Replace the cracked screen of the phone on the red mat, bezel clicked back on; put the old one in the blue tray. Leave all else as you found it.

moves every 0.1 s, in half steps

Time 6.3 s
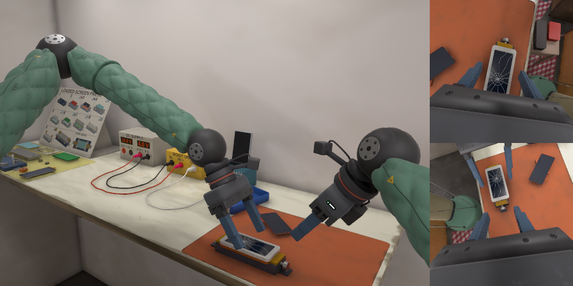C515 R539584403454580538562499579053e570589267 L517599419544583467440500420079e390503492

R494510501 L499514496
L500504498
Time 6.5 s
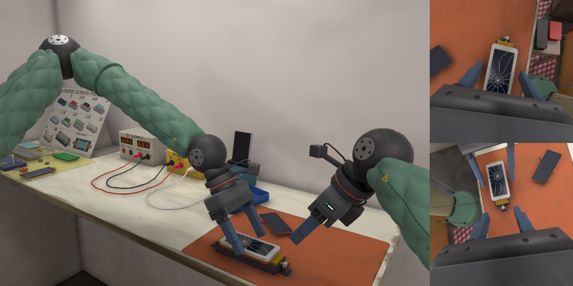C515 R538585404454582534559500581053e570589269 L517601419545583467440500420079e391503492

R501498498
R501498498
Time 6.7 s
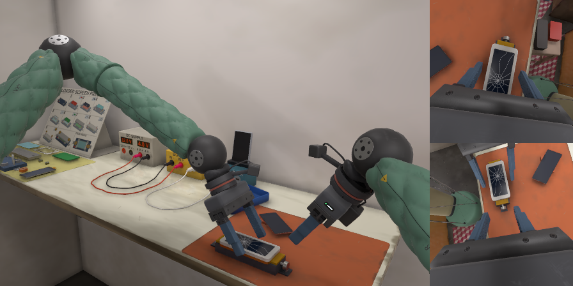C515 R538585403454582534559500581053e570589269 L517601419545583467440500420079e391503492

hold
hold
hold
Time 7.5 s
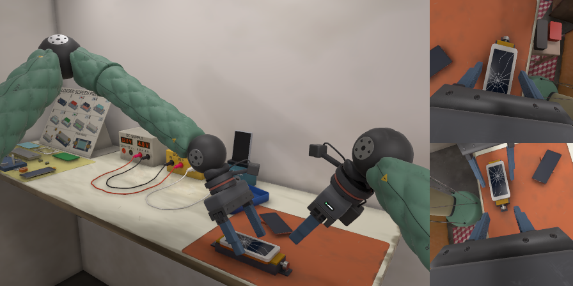C515 R538585403454582534559500581053e570589269 L517601419545583467441500420079e391503492

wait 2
L498498499500500500469
hold
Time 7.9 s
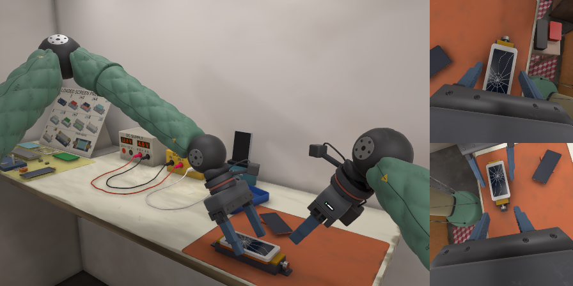C515 R538585403454582534559500581053e570589269 L517601419545583467441500420079e391503492

hold
hold
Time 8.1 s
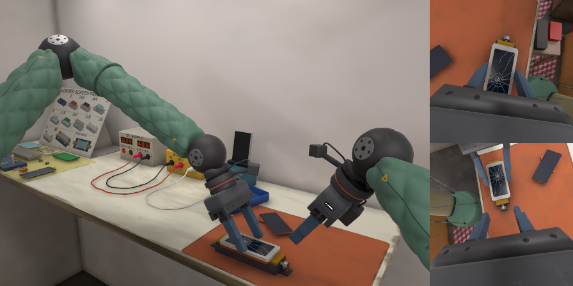C515 R538585403454582534559500581053e570589269 L517601419545583467441500420058e391503492

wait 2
L497492495
L497480495
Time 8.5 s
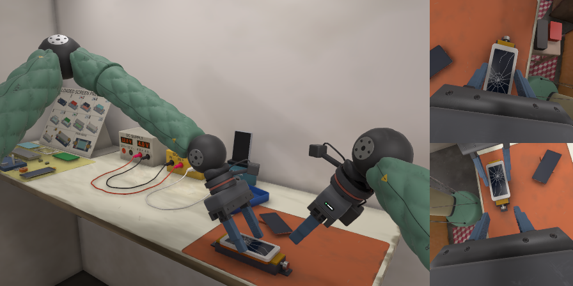C515 R538585403454582534559500581053e570589269 L517601419545583467441500419058e391503492

L497466495
L497450495
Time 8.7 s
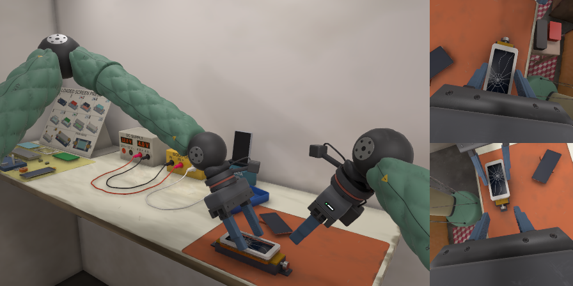C515 R538585403454582534559500581053e570589269 L517598419545583467441500420058e389502492

R492498502 L490456502
R484504512 L474460519
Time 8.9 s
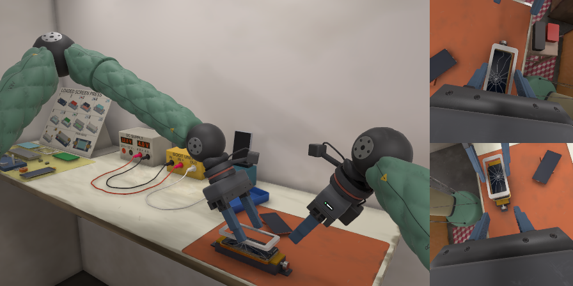C515 R538585403454582534559499581053e570589269 L516593419545583467441500420058e387501492

R469510524 L449468537e432534525
R449512537 L423480556e403552534
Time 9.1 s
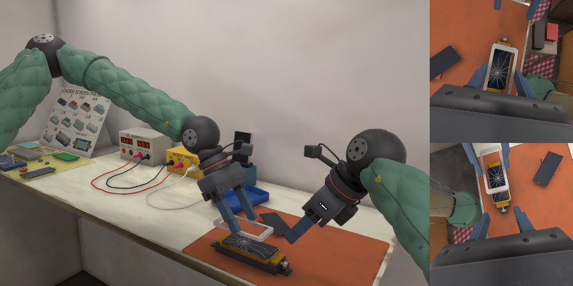C515 R535586406454582534559500580053e570589271 L512590422545583467441500420058e379503494

R433516547 L407492566e387564534
R428518550 L405498566e386572530
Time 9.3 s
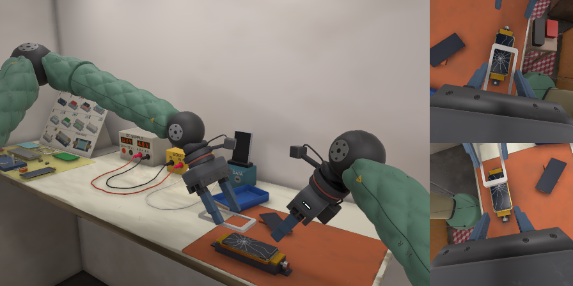C515 R529588411454582534559500580053e570590277 L502589429545583467441500419058e366510497

R429524548 L407498566
R439532544 L405498566
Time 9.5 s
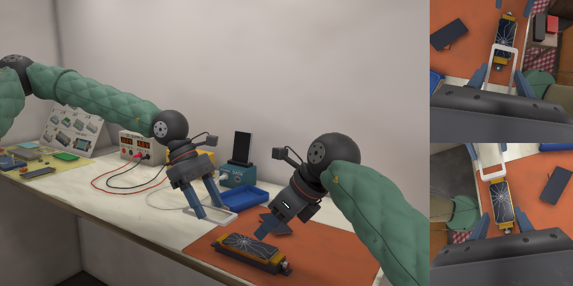C515 R521591416454582534559500581053e569591283 L493590436545583467441500420058e353518500

R452536532 L407498566
R470534520 L407498566
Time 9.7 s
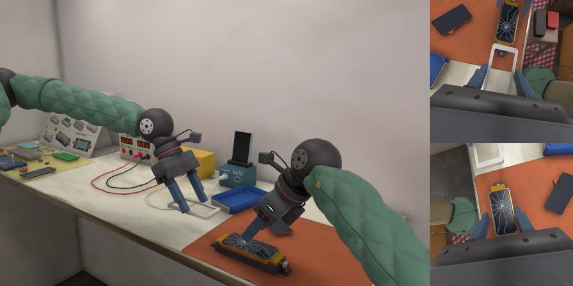C515 R516595420454582534559500581053e569594287 L483590444545583467441500420058e339527500

R485524508 L408496563e395612499
R494512501500500500500 L414496560
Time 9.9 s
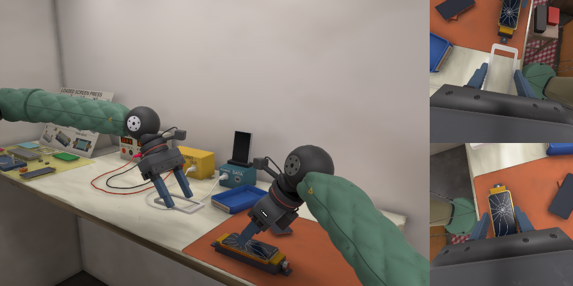C515 R514598421454582534559500580053e568595288 L474589450545583467441500420058e327539500

L424498553
R500498498 L445498538
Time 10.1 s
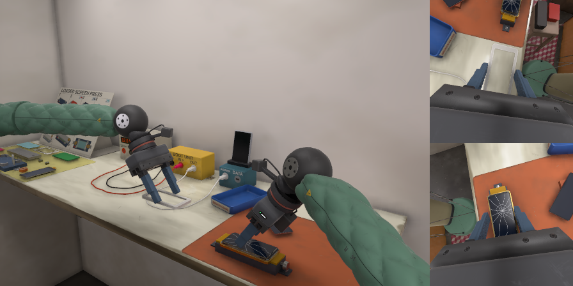C515 R514598421454582534559500580053e568596288 L466590456545583467441500420058e318551499

L466498523
L486496510
